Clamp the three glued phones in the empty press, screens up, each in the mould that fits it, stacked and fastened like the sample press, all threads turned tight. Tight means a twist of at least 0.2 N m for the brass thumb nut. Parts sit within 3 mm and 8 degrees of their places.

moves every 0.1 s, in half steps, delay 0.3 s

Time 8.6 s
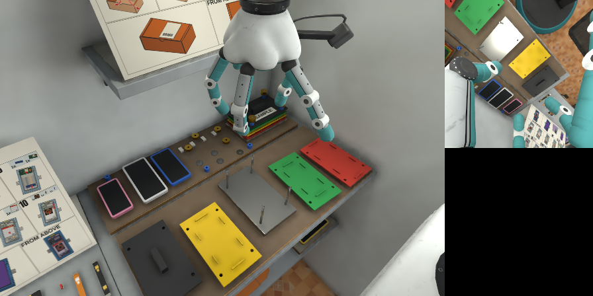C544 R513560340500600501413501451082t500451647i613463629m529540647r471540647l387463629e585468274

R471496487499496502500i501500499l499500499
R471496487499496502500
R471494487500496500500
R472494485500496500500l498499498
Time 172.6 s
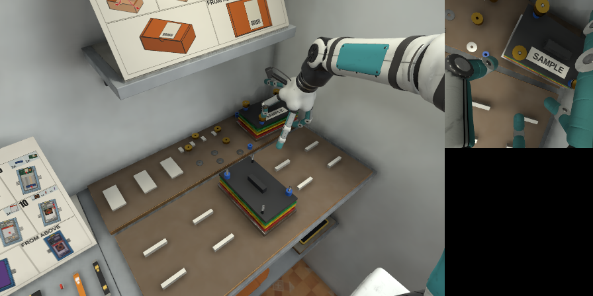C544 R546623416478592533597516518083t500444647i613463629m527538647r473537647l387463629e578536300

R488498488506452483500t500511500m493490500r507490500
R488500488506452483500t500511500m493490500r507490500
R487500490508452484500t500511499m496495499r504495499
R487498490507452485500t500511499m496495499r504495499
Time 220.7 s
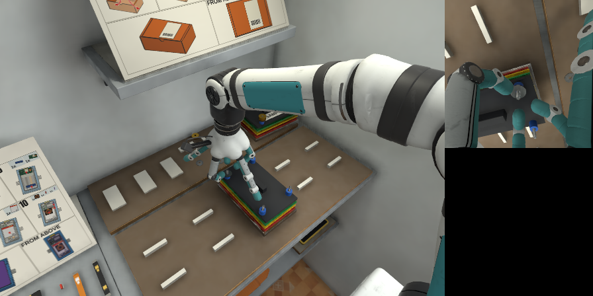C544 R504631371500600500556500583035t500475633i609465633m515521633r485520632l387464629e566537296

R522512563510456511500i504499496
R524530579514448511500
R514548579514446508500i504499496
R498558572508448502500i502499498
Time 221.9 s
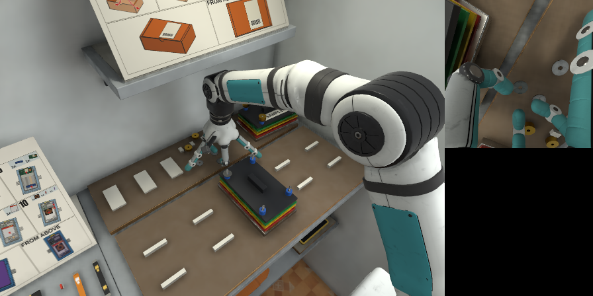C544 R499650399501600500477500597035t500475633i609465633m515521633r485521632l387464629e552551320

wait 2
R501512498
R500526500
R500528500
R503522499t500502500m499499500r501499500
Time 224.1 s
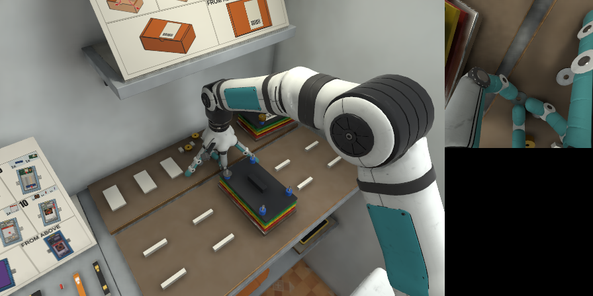C544 R499656399500600500477500597018t500483632i609465633m510514633r490514633l392465633e551552322

R524442480507502511500i498500501l502501501
R541432464511504516500
R558424449509506512500
R564426438504506505500
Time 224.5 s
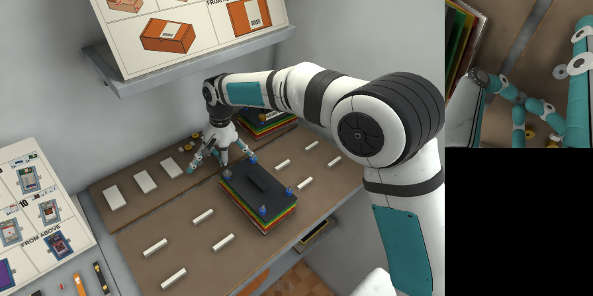C544 R499650398499600501478499597017t500483632i602467638m510514633r490513633l398467638e553550319

R567436433498508496500
R571446431491508488500
R576462434490508486500
R574478440490508489500
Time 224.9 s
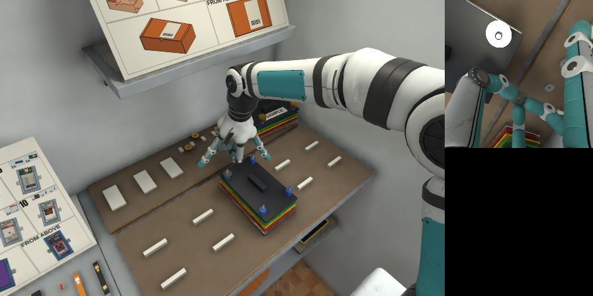C544 R510635388490599507482491598017t500483632i598468641m510514633r490513633l403468642e567538302

R561490455493506493500
R543498468
R541504469497504498500
R548506464497506498500
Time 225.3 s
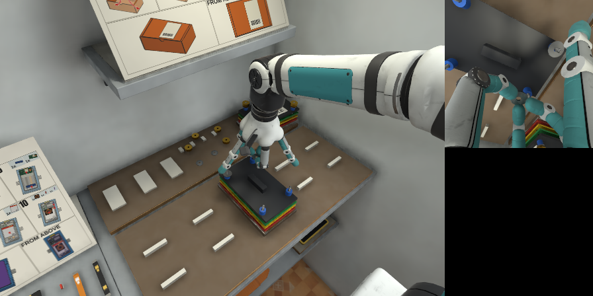C544 R525626374498600503487497599017t500483632i598468641m510514633r490513633l403469642e576534288

R559510454499506497500
R563514447499506497500
R553514455
R537510471498504499500
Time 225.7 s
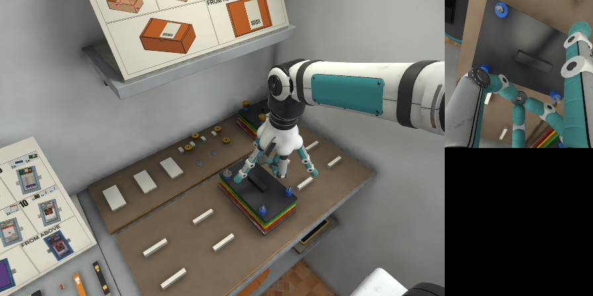C544 R537627365499600500491500600017t500483632i598468641m510514633r490513633l403469642e582533277

R518506485
R505502496500500500500
hold
hold
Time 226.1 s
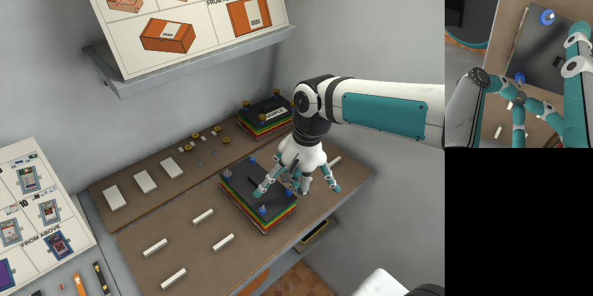C544 R546630357500600500495500600017t500483632i598468641m510514633r490513633l403469642e586533269

hold
hold
hold
R502500501
hold
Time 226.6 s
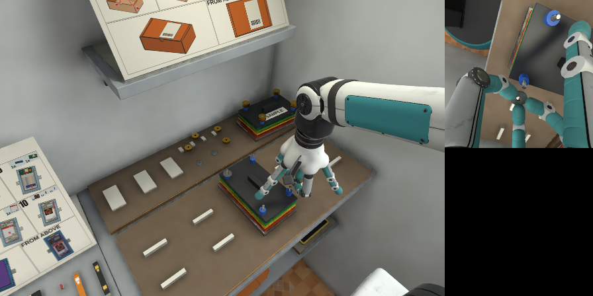C544 R546630357500600500494500600017t500483632i598468641m510514633r490513633l403469642e586533269

hold
R502498501
hold
R495500497
R482502491
R480504490
R490506494
R500506500
R503506502
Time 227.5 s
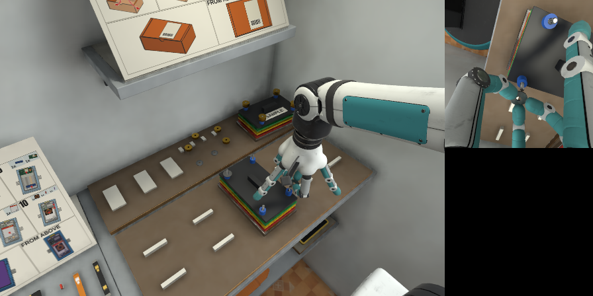C544 R545631356500600500494500600017t500483632i598468641m510514633r490513633l403469642e586533269

R503506502
R502506501
R502510501
R502520501
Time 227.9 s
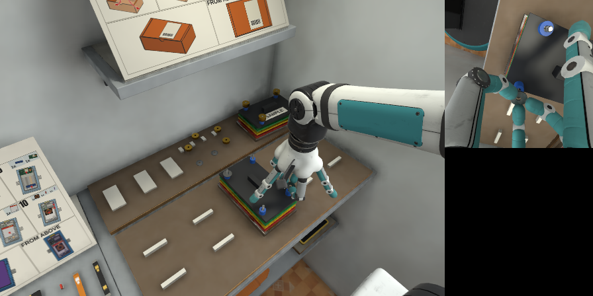C544 R543632355500600500494500600017t500483632i598468641m510514633r490513633l403469642e585533270

R500520500t500502499i502500499m499499499r501499499l497499498
R500510500t500501500i501500500m500500501r500501500l499500500
R503502499500502500500t500499500m500501500
Rm501501500r499501500
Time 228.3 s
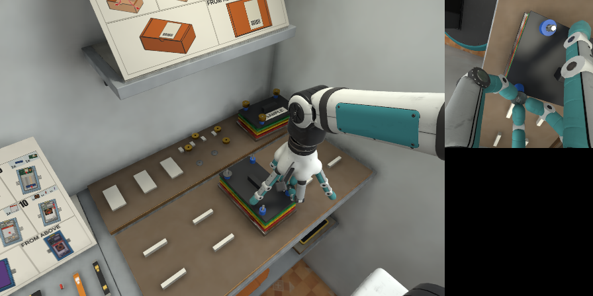C544 R543635355500600500494500600017t500483633i598468641m510514633r490513633l403469642e585533271

Rt500498500m501502500r499501500
Rt500495500i508498494m503504500r497504500l492497494
R500498500t500492500i509497493m505506500r495506500l491497493
Ri509497493l492497494
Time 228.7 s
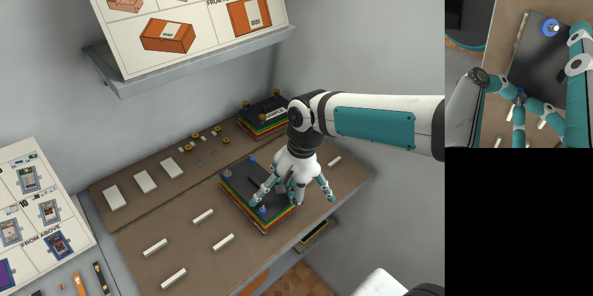C544 R543636355500600500495500600019t500483633i598468641m510514633r490514633l403469642e585533272

Ri508497493l492497493
R502498501i506498494r499502500l493498494
R502484501i505499496
R499470502
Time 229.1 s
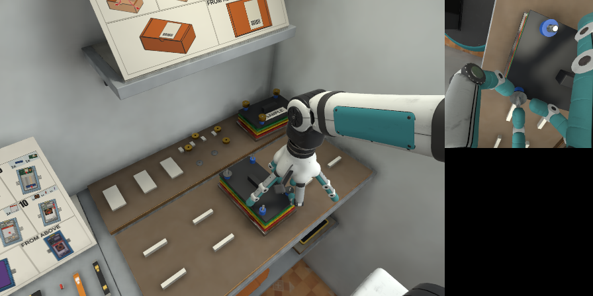C544 R543636355500600500495500600033t500475633i607465634m514520633r485519633l394466635e585533272

R480468509502494501500l496499496
R461476521502490501500l497499497
R448486531502488501500
R445492536503486502500
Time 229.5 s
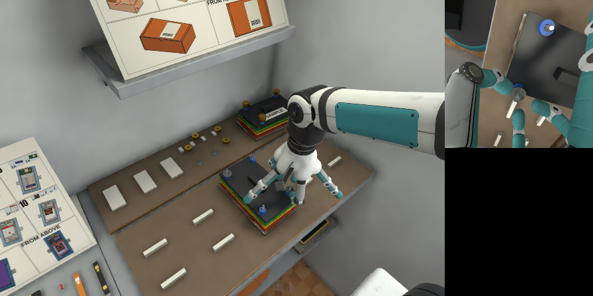C544 R543633356500600500495500600035t500474633i613464629m515521633r485521633l390464632e585533271

R455496531505488503500
R465496526505490503500
R459498531504488505500
R445500544506486506500
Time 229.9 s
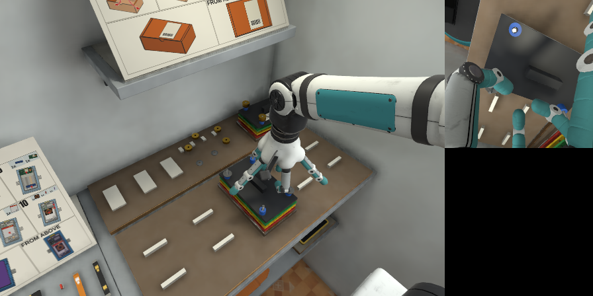C544 R532629362500600502486498599035t500474633i613464629m515521633r485521633l389464631e582533278

R431510559508482510500
R422518569508478514500
R423526575505478515500
R427532577504480517500
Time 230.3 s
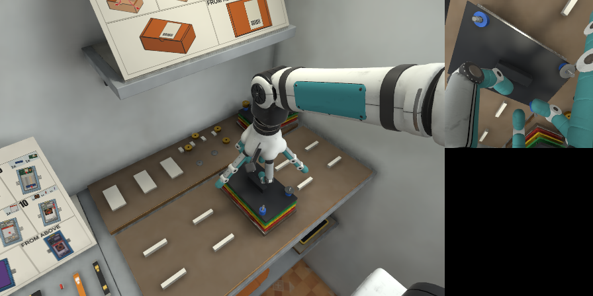C544 R520630371496600506476493597035t500474633i613464629m515521633r485521633l389464631e575534288

R428542571503482511500
R426548560502484504500
R432548542500486496500
R444542526498488487500
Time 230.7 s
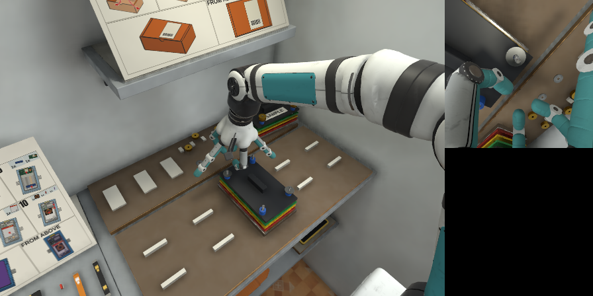C544 R503636387485599507462487592035t500474633i613464629m515521633r485521633l389464631e564540305

R457532513497490486500
R469522509496494488500
R471516508496494488500
R473516509494494487500
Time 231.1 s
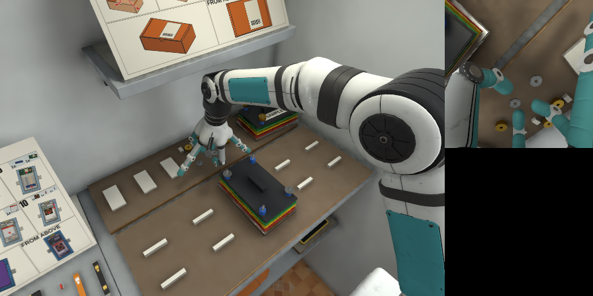C544 R489646395490599505452491587035t500474633i613464629m515521633r485521633l389464631e552549317

R482510506496496491500
hold
hold
hold
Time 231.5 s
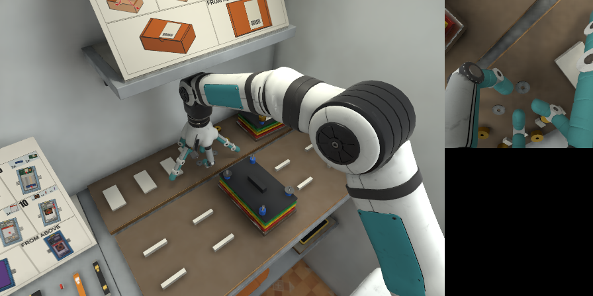C544 R483650397499600501448499585035t500474633i613464629m515521633r485521633l389464631e545555322

hold
hold
R501512498
R501526498
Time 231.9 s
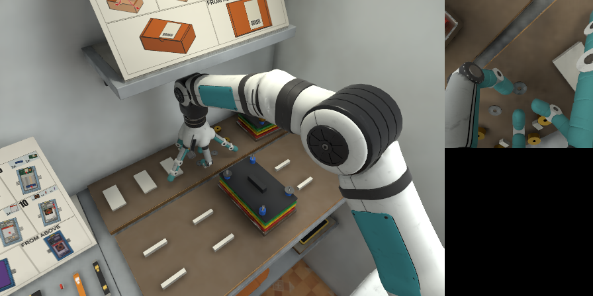C544 R482650397500600500448500585035t500474633i613464629m515521633r485521633l389464631e544556322

R501530498
R501522498
R503512499
hold
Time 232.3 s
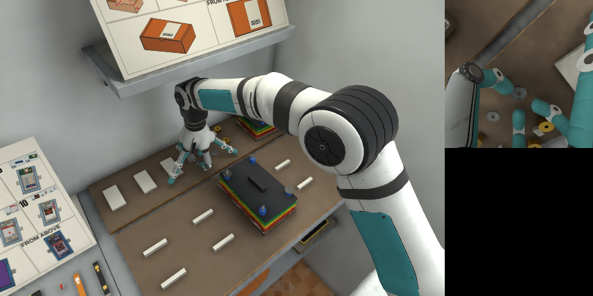C544 R482654397500600500448500585035t500474633i613464629m515521633r485521633l389464631e544557323

hold
Rt500501500m499499500r501499500
Rt500505500m497496500r503496500
hold
Rr503496500
Rt500504500m497496500r503496500
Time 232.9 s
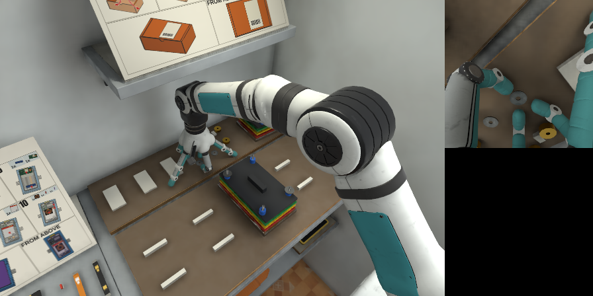C544 R482656397500600500448500585035t500474632i613464629m515521632r485521632l389464631e543558323

Rr503496500
Rt500504500m497496500r503496500
Rt500504500m497496500r503496500
Rt500504501
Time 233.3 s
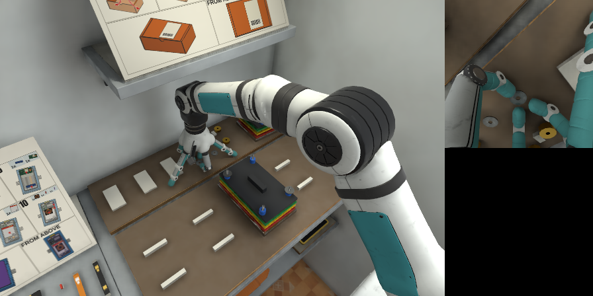C544 R482656397500600501448500585024t500480632i613464629m512516632r488516632l389464631e543558323

Rt500504501m497496501r503496501
Rt500501499m499499499r501499499l499499499
Rt500502497i497501503m498497497r502497497l502500502
R504504498i494502505l505501504
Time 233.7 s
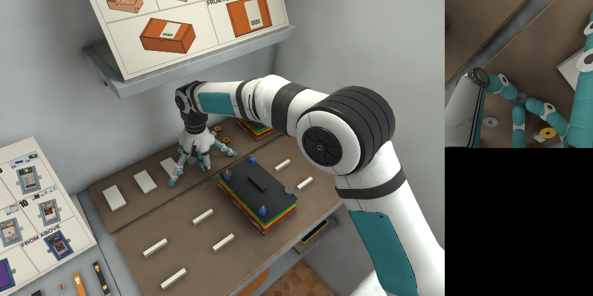C544 R482656397500600501448499585018t500483633i613464629m510514633r490514633l389464631e543558323

R504494498i494502505m498498498l507502506
R504484498i494502505r502498498l506502505
R506470499i494502505l506502505
R511464497503500499500i494502505l503501502
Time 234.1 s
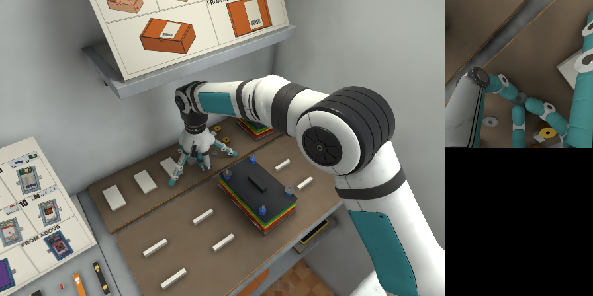C544 R482656397500600501448500585018t500483632i610465632m510514632r490513632l390464632e543558323

R520472494509500501500i494501504l502501501
R532478489514500499500
R552470485519500495500i499500501
R566456477521500492500i498501501
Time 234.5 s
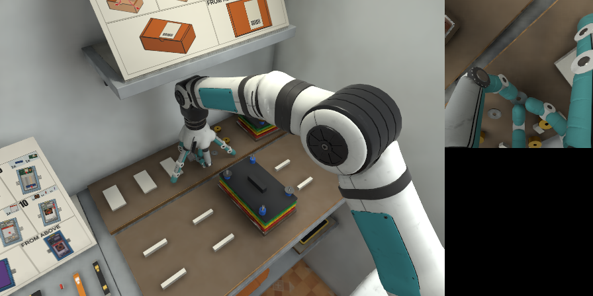C544 R483650397500600502448498585018t500483632i603467638m510514632r490513632l398467638e546554320

R575448462519502493500
R577446447511502493500i499500500
R573450432504500493500i498501501
R566456419496500495500i497501502
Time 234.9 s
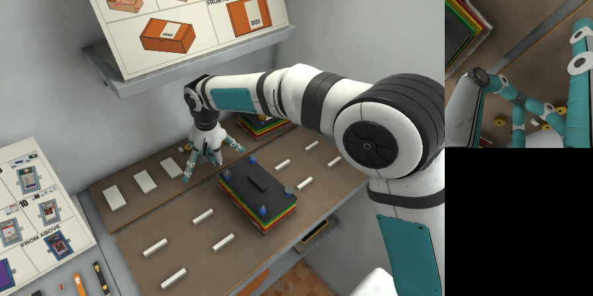C544 R495643393504599516447488584018t500483632i599468640m510514632r490513632l402468641e556543308

R562462411490500496500
R558468409489502498500
R558476406487502499500
R555484407486500501500
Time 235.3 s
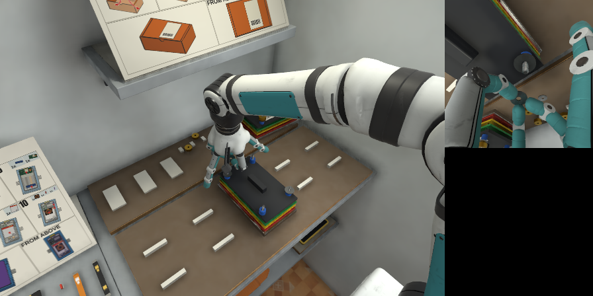C544 R508634380507598519447487584018t500483632i597469641m510514632r490513632l402468642e566537295

R544492421486500503500
R534498437485500505500
R524502454488500504500
R515504465491500504500
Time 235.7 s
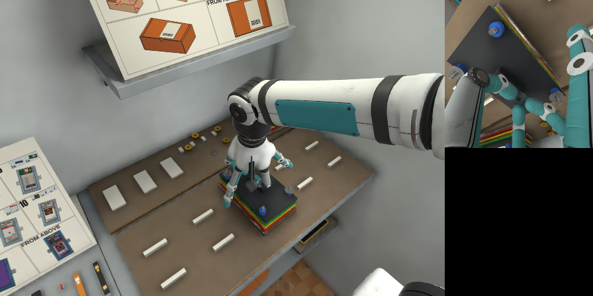C544 R522629358506599511448494585018t500483632i595469643m510514632r490513632l402468642e582533277

R511506467491500506500
R510506469491500506500
R509502482
hold
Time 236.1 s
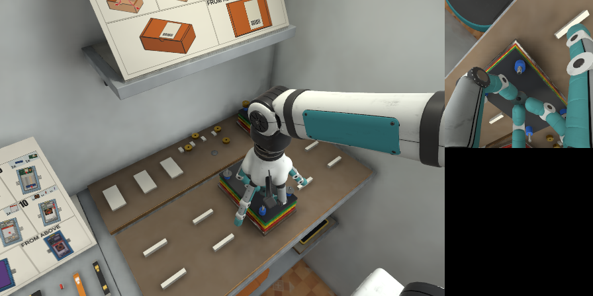C544 R526629348503600504448498585018t500483632i595469643m510514632r490513632l402468642e586533273

R502500501
R502500501499500502500
hold
hold
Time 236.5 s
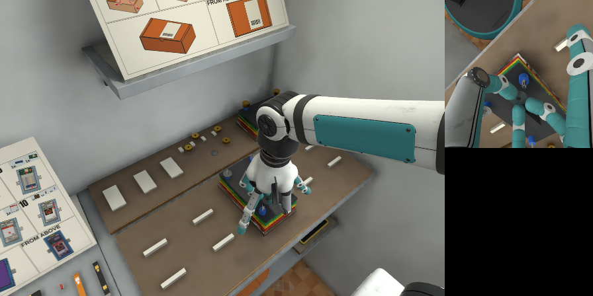C544 R527630344501600501448500585018t500483632i595469643m510514632r490513632l402468642e588533270

R493502489
R486504477
R490504482
R499506494
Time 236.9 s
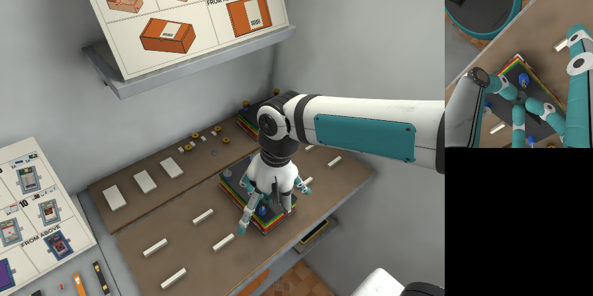C544 R527630344500600500448500585018t500483632i595469643m510514632r490513632l402468642e588533270

R502506501
R502506504
R502506504
R502508501
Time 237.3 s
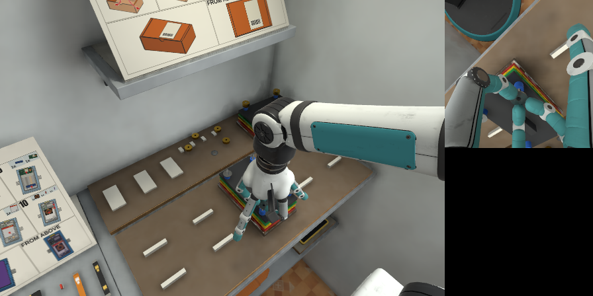C544 R525631341500600500448500585018t500483632i595469643m510514632r490513632l402468642e588533270

R502516501
R503522499t500502499m499498499l496499498
R503516499500502500500t500501500m500499500r501499500l499500499
Rt500499500m500501500r500501500l501500500
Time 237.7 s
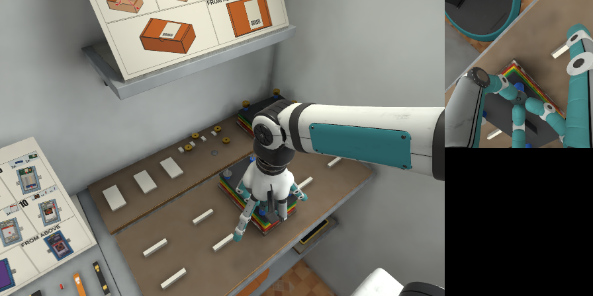C544 R525633341500600500448500585018t500483632i595469643m510514632r490513632l402468642e588533270

Rm500501500r499501500l502501502
Rt500498500m501501500l499500500
Rt500496500i507498495m503503500r497504500l494498496
Rt500493500i511496492m504506500r496506500l490496492
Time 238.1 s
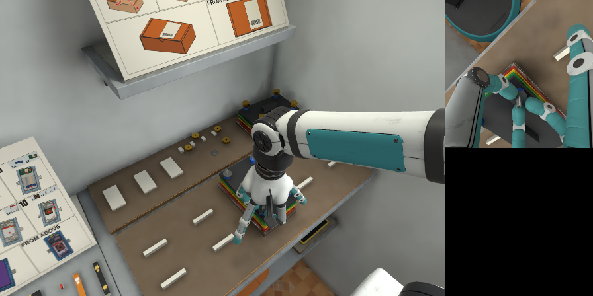C544 R525636341500600500449500586018t500483632i595469643m510514633r490513633l402468641e587533271

Rt500494500i512496491m504506500r496506500l489496491
Ri511496492
R502498501t500498500i508497494l494498495
R502484501i505498496l496499496
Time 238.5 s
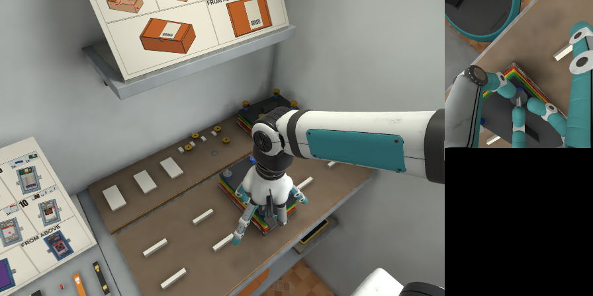C544 R525636341500600500449500586028t500477632i602467638m513518632r487518632l396466637e587533271

R500468504i502499498
R491458523498500499500i501500499
R482456545l496499496
R469466573i502500498l496499496
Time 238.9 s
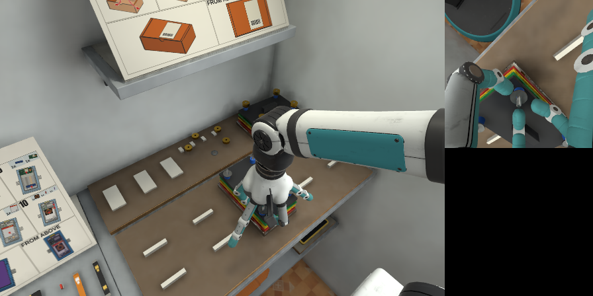C544 R525635341500600500449500586035t500475632i612463630m515521633r485520632l388464630e587533271

R460478591
R459492592
R465502580502500501500i503499497
R473506559503500502500
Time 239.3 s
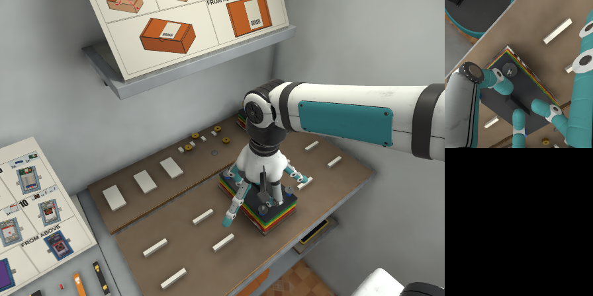C544 R520626353501600499449501586035t500474632i611464631m515521633r485521632l390465632e579533281

R483506539505500503500
R484510542507500504500
R478516555507500507500
R469530573513500513500
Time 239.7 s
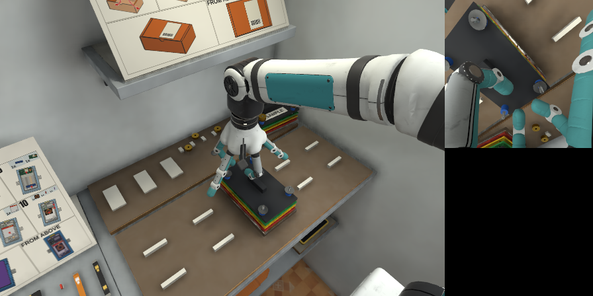C544 R513626368501600499449501586035t500474632i611464631m515521633r485521632l390465632e572535290

R465540584518500516500
R462550589518500513500
R463558587511500509500
R465560580498500499500
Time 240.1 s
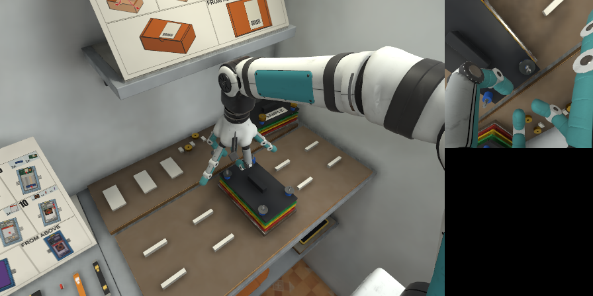C544 R507631380495600505449493586035t500474632i612464630m515521633r485521632l390465632e567537298

R469558570487500487500
R475546555483500485500
R482530541486500489500
R492512521493500493500
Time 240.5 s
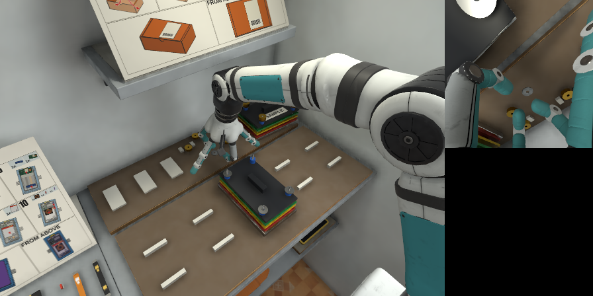C544 R498643399491599511449486585035t500474632i612464630m515521633r485521632l390465632e558545313

R499504506
R503498499500500500500
R503498499
hold
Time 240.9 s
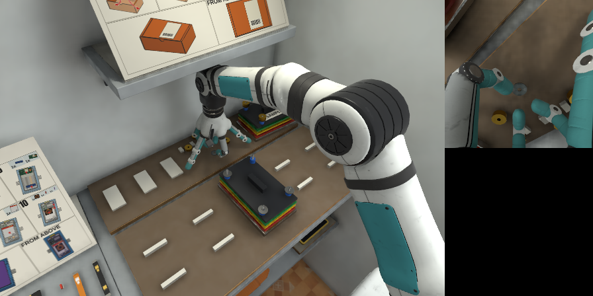C544 R494650408500600500449500586035t500474632i612464630m515521633r485521632l390465632e548557327

R500508500
R500522500
R500528500
R503524499
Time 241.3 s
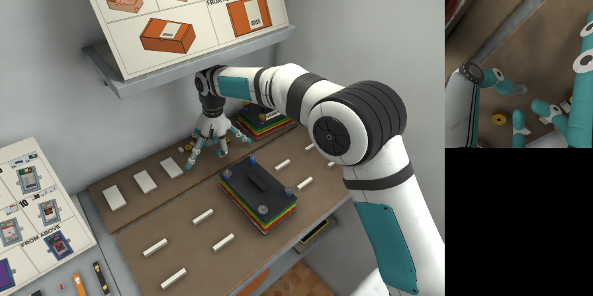C544 R494650408500600500449500586035t500474632i612464630m515521633r485521632l390465632e548558327

R503514499
R503504499
hold
Rt500502500i501499499m499499500r501498500
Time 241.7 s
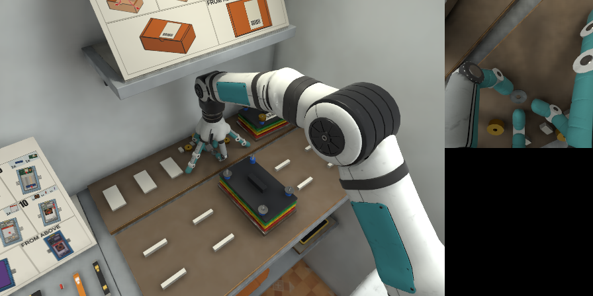C544 R494656408500600500449500586035t500474632i612464630m515521633r485521632l390465632e547559328

Rt500505500m497496500r503496500
hold
Rt500504500i501500499r503496500
Rt500504500m497496500r503496500
hold
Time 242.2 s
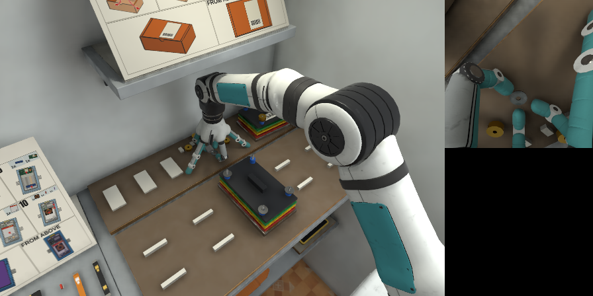C544 R494656408500600500449500586032t500476632i612463630m515520632r486519632l390465632e547559328

Rt500504501m497497501r503496501
Rt500504501m497496501
Rt500504500r503496500
Rt500505500m497496500r503496500
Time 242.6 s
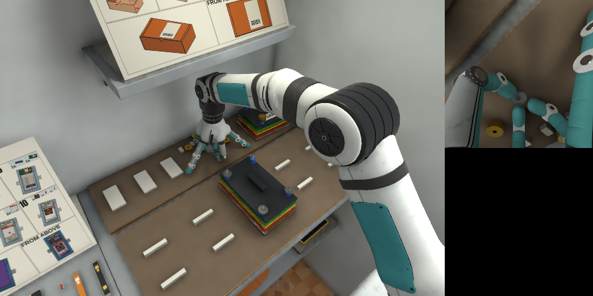C544 R494656408500600500449500586022t500481632i611464630m512516632r489515632l390465632e547559328

Rt500502498i501500499m499498498r501498498l497499497
Rt500504496i498501501m498497496r502497496l500499500
R504504498i496501504l503501502
R504494498i495502504m498497497r502497497l504501504
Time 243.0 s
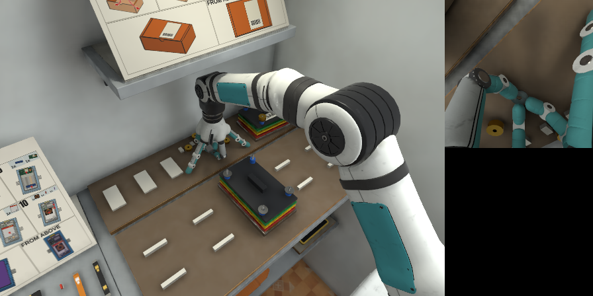C544 R494656408500600500449500586017t500484634i611464631m510514634r490513634l390465632e548559328

R504482498t500503498i495501504l505502504
R505470496l506502505
R511460490504500505500i495502504r502497498l506502504
R527456475512498515500i497501502
